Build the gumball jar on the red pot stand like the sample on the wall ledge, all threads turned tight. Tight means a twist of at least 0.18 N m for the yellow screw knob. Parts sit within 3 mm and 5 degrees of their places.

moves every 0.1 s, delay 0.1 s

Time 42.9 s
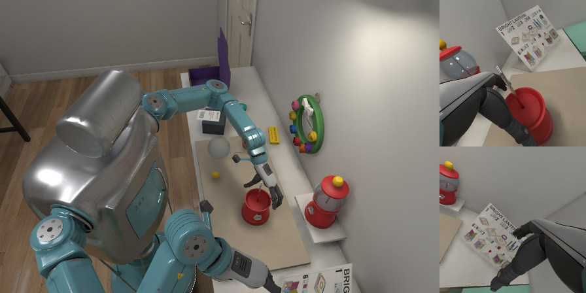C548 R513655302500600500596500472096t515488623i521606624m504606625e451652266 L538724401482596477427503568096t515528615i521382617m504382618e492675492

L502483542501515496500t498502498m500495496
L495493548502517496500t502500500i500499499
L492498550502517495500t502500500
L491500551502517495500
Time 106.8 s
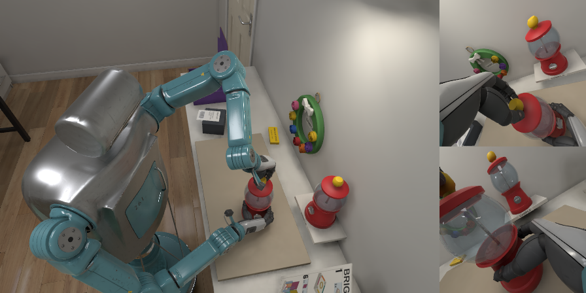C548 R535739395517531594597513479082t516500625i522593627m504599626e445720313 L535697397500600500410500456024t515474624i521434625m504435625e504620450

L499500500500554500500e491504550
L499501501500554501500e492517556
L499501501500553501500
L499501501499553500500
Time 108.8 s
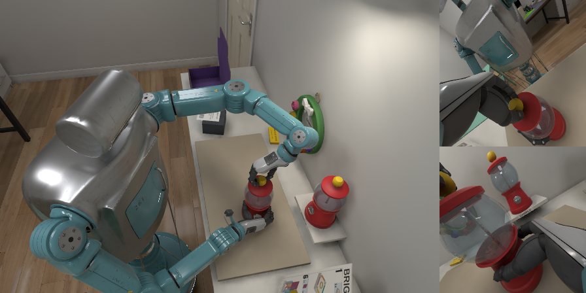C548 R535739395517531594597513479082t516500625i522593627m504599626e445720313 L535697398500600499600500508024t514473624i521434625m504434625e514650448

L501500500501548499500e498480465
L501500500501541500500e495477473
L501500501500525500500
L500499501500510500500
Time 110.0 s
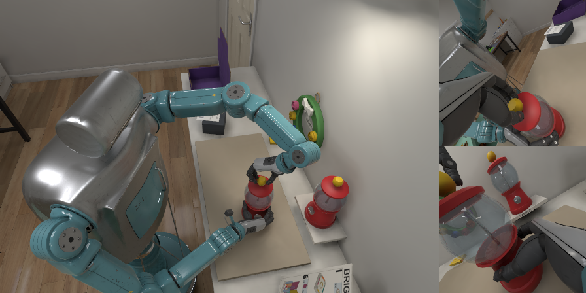C548 R535739395516531594597513479082t516500625i522593627m504599626e445720312 L535697398500600500598500478028t514476624i521432625m503432626e513643440

L501500500499448500500t501504500i500496500m500496500
L501500500499446500500t500503500e495494546
L500500500499446500500i500497500
L499500500500447500500i500499500
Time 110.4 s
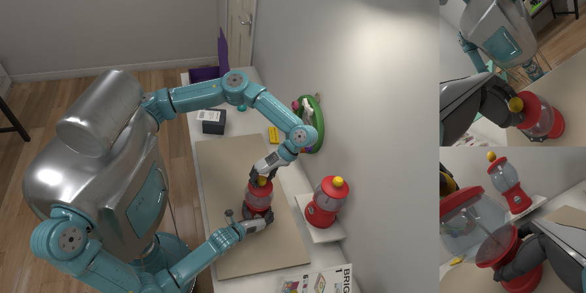C548 R535739395516531594597513479082t516500625i522593627m504599626e445719312 L536697398501600501580499560036t514479624i522428625m503429626e511641457

L500500500500447501500i500501500
L500500500499447500500i500501500m500499500
L500500500499447500500t501500500
L499499500499448500500
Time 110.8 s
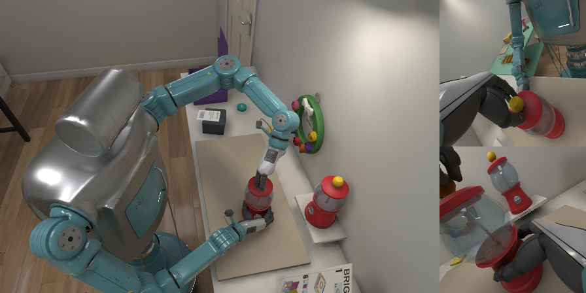C548 R535739395516531594597513479082t516500625i522593627m504599626e445719312 L536697398500600501515499599036t515479624i522428625m503428626e503639476

L500499500499452500500i500499500e480475519
L500499500499457500500
L500500499499462500500
L499500499499466500500
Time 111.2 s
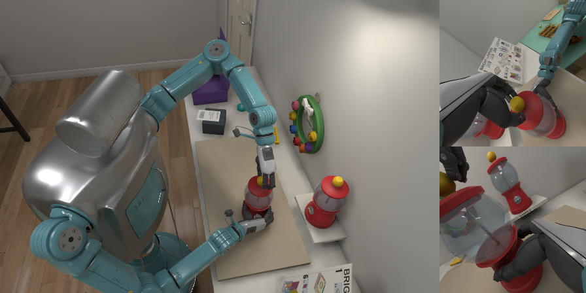C548 R535739395516531594597513479082t516500625i522593627m504599626e445720312 L536697398500600500461500592036t515479624i522427625m503428626e496627481

L499500500500468500500e490468485
L500500500500469501500e497485489
L500501500500465501500e505502495
L501500500500459500500e513515494
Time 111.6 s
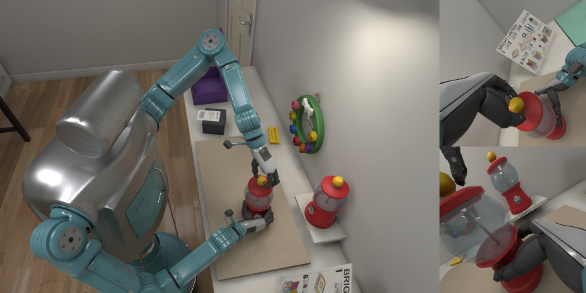C548 R535739395516531594597513479082t516500625i522593627m504599626e445720313 L535697398499600501419499559037t515479624i522427625m503428626e494619476

L502499499500454499500e519520487
L502499499500450500500
Ri498488500m500489500 L501500500500447500500
L500500500500446499500
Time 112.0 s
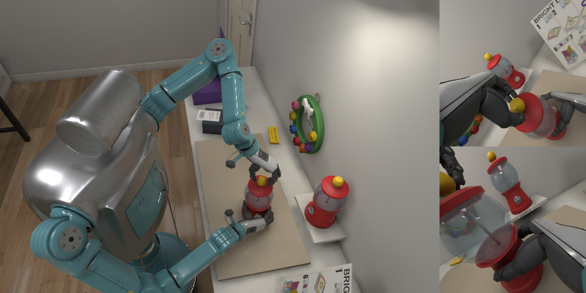C548 R535739395516531594597513479082t516500625i521593627m504599626e445720312 L536697398499600500400499499037t515479624i522427625m503428626e501623466

L500500500500446500500
L500500500500446500500e508498451
L500500500500447500500
L500501500501447500500e504503458
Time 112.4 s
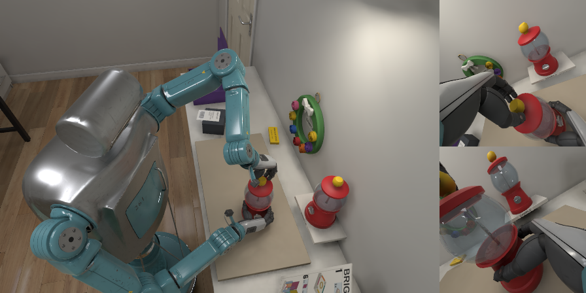C548 R535739395516531594597513479082t516500625i521593626m505599626e445720312 L536697397500600499430500429037t515479624i522427625m503428626e505622446

L500501500501450500500e502504463
L500500500500455500500
L500500500500467500500
L501500500500484500500
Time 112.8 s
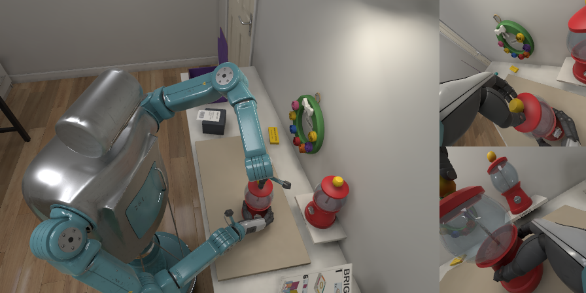C548 R535739395516531594597513479082t516500625i521593626m505599626e445720312 L536697398500600500486500401037t515479624i522427625m503428626e507625435

L500500500
L500500500500500500500
hold
hold
Lt500495500i499504500m501506499
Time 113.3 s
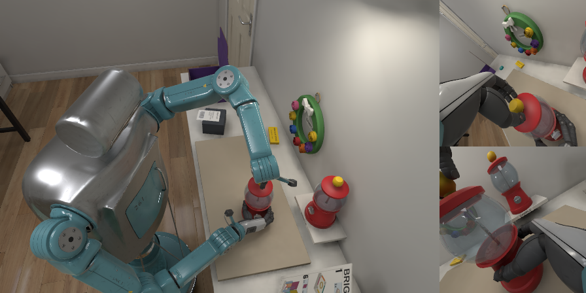C548 R535739395516531594597513479082t516500625i521593626m505599626e445720312 L536697397500600500490500401037t515479624i522427625m503428626e507625434

hold
Li500505500
Lt500501500i500505500m500505500
hold
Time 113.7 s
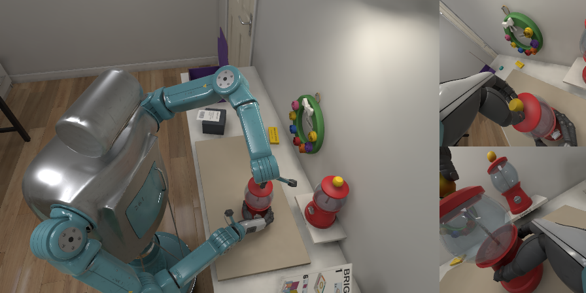C548 R535739395516531594597513479082t516500625i521593626m505599626e445720312 L536697397500600500490500401028t515476624i521433625m504433625e507625434

Li500505500m500499500
Lt500495499i500502499m500501499
Lt501480495i500510497m500505498
Lt502473492i499515494m500509497
Lt502476493i499516495
L500500500500504500500t502476493m500509497
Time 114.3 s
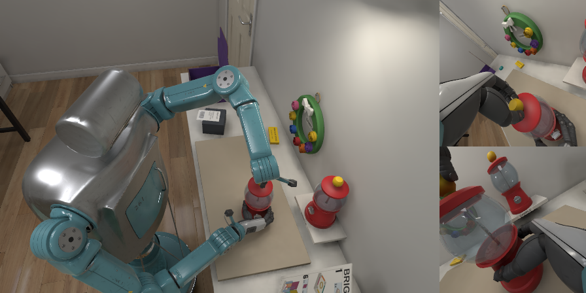C548 R535739395516531594597513479082t516500625i521593626m505599626e445720312 L536697397500600500489500401024t515474624i521436625m504435625e507625434

L500500500500511500500
L500501500500523500500e497492510
L500501500500540500500
L499501500500552500500t502474492i499517494m501509497
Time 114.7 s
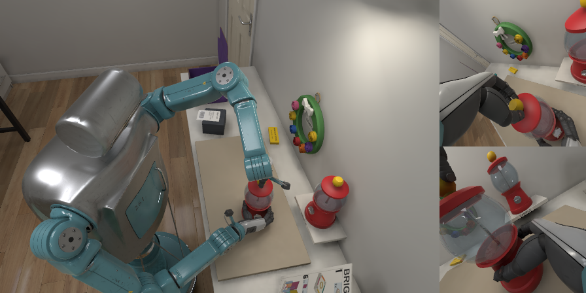C548 R535739395516531594597513479081t516500625i521593626m505599626e445720313 L536697397500600500457500410023t516474624i521436625m503436625e506622439

L499501500500556500500t502471490i499519493m501510497e494490538
L498501500500556500500t502468488i499521492m501511496
L498501500500556500500t502466486i499522491m501512495e492500550
L498501501500556500500
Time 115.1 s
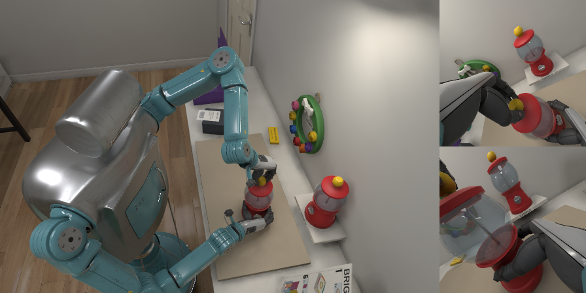C548 R535739395516531594597513479082t516500625i521593626m505599626e445720313 L535697397500600500405500469023t516474624i520435625m504436625e503620456

L498501501500557501500t502467487
L498501502500555501500e490527555
L499501502500551500500
L499501503500548500500
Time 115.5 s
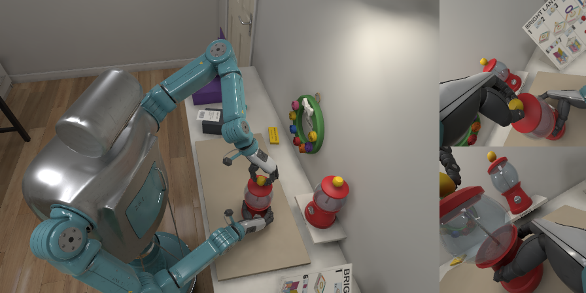C548 R535739395516531594597513479082t515499625i521593626m505599626e445720313 L535697397500600501411500546023t516473624i520435625m504435625e499629478

L499501502500544501500
L500501502499540501500
L501501502499539501500
L501501502500539501500
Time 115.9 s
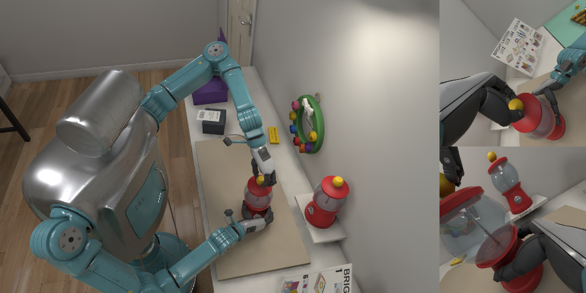C548 R535739395516531594597513479082t516499625i521593626m505598626e445720313 L534697397500600500461500592023t516473624i519435625m504435625e497635485

L501501502500540501500t501468487
L501501502500543501500
L501501502500549501500
L501501502500554501500e521514468
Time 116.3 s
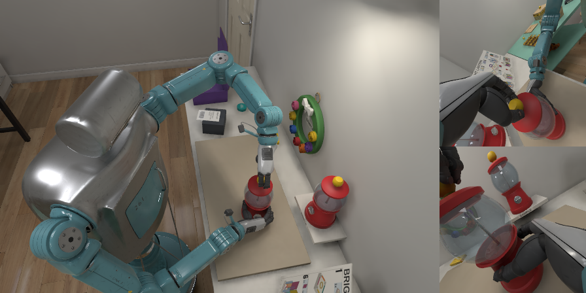C548 R535739395517531594597513479082t516499625i521593626m505598626e445720313 L534697398501600500516500599023t516473624i519435625m504435625e502644480

L501501501500557501500
L502501501500557500500t499468487i501523491e522506450
L502501501501557500500
L502501501501555500500
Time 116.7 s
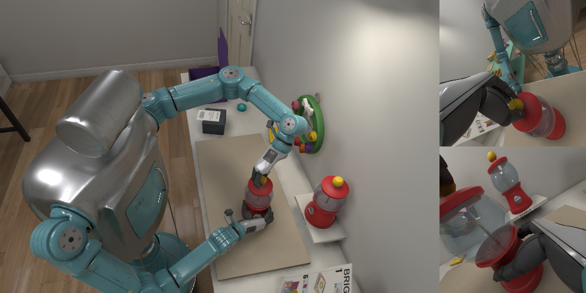C548 R535739395517531594597513479082t516499625i521593626m505598626e445721313 L535697398500600499583500556023t517473624i522435625m504436625e511647461

L501501500501549500500e508502454
L501500500500537500500i498520492m501514494
Rt499524500i500489501 L500500500500520500500
L500500500
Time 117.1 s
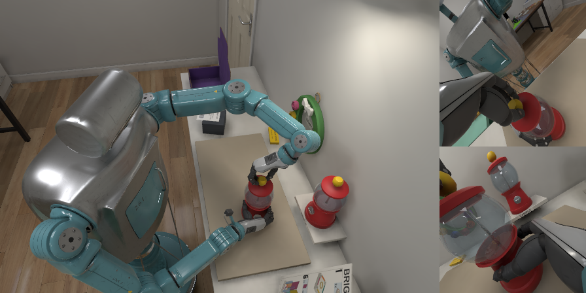C548 R535739395517531594597513478082t516499625i521593626m505598626e444720313 L535697398499600499600501506021t518472624i523437625m503435625e514648447

hold
hold
Lt496469487
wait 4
Lt495469487
Rt498524500
hold
hold
hold
Rt498517501i499492501m500493501 Lt497478493i497514495m501511496
Rt500505500i500498500m500498500 L501499500t498493499i499504499m501503499
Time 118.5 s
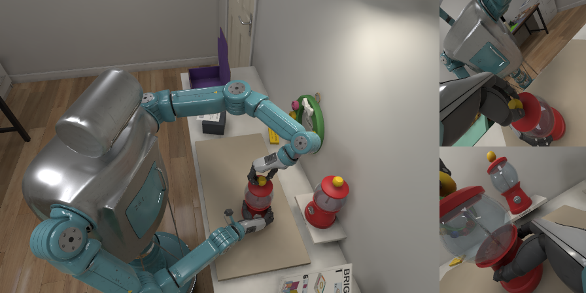C548 R535739395517531594597513478082t516500625i522593626m505599626e444721313 L535697398500600499600500506021t518472624i524437625m503435625e514648447

Rt500499500i500501500m500501500 Lt500501500i500499500m500499500
R500500498t500499500i500501500m500501500 L500498500t500501500i501499500m500498500
R498497490t500498500i500502500m500502500 L500492500t500501500i501499500m500498500
R496493479t500498500i500502500m500502500 L500483500t499502500i500499500m500498500
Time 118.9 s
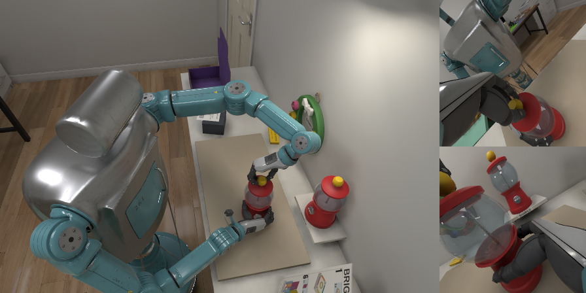C548 R535739394516531594597514479086t516497625i522595626m505600626e444720311 L535696398500600500600500506025t519474624i524435625m503432626e513647447

R494488467t500493499i500506499m500504500e495492466 L498472499t499506500i500494500m500495500e498484498
R493484459t499493499i500508499m499504500e493488458 L495464498t498510500i499488500m501490500e496479498
R492478457t499494498i499508498m499504499e492486457 L490461498t498514500i498483500m501485499
R492475461t499497499e492485461 L487463498t498512500
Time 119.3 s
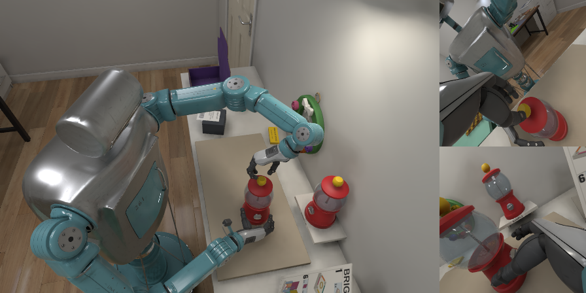C548 R532734380517531594597514478096t516491624i522602625m504604626e441716296 L534684398500600499600500505040t517481624i524427625m503425626e512640447

R494476470e494485470 L488470498i498492500m501493500
R496480480i500501500e497488480 L491479498
R498488490e499493489 L495489499t499501500
R500496497
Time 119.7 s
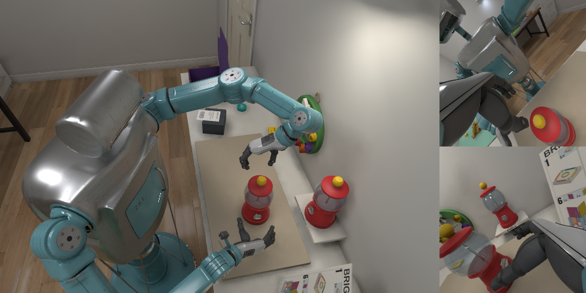C548 R530724368516531594597513479096t515488623i521606624m504606625e439712286 L529672397500600500600500505060t516491624i521416625m504415625e511635447

hold
hold
hold
hold
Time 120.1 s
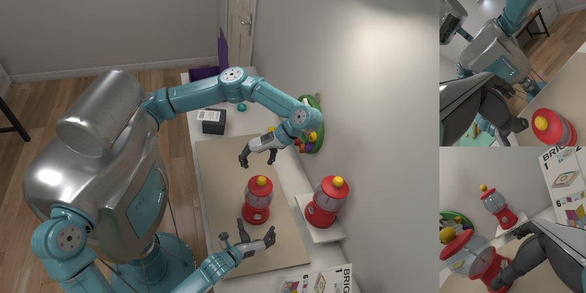C548 R530724368516531594597514479096t515488623i521605624m504606625e440711286 L529672397500600500600500505060t515491624i521416625m504415625e511635447

hold
hold
hold
hold
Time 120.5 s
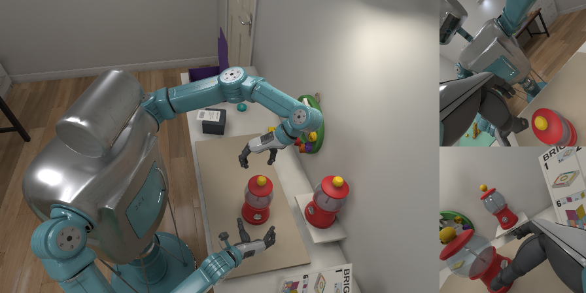C548 R530724368516531594597514479096t515488623i521605624m504606625e440711286 L529672397500600500600500505060t515491624i521416625m504415625e511635447

hold
hold
hold
hold
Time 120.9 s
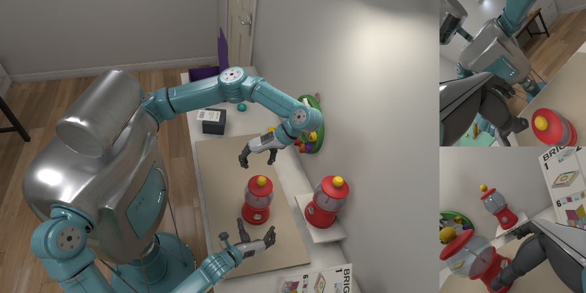C548 R530724368516531594597514479096t515488623i521605624m504606625e440711286 L529672397500600500600500505060t515491624i521416625m504415625e511635447

done
